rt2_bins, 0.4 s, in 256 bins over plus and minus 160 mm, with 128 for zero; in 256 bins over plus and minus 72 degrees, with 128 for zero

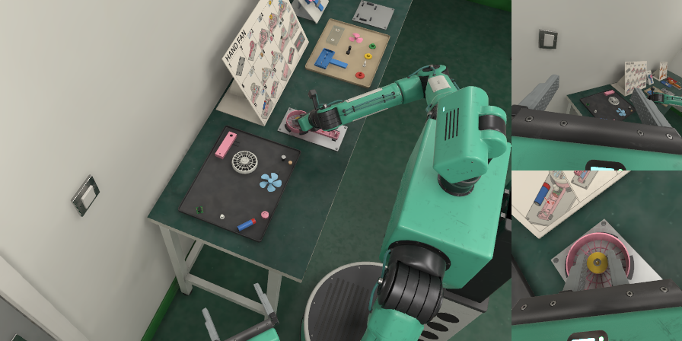R 541 -451 38, 59 -36 -72, -52 -86 0, 31. L 417 417 475, 73 -68 -7, -67 -73 13, 110. Base. Camera 252 718 1526, 20 -50 -84, -92 -38 1

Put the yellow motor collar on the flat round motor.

0 128 128 124 128 128 128 253 128 128 128 128 128 128 0 128 128 128
